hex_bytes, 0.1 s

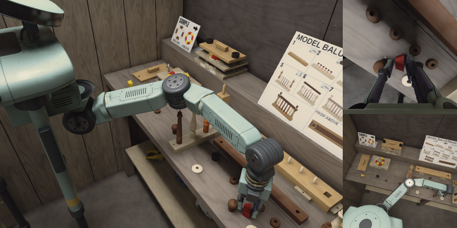R 234 730 480, 2 100 6, 94 0 -35, 32. Base. Camera 763, 0 61 79, 100 0 0

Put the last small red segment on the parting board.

7FE7FB80280C7FC801FFF800800800
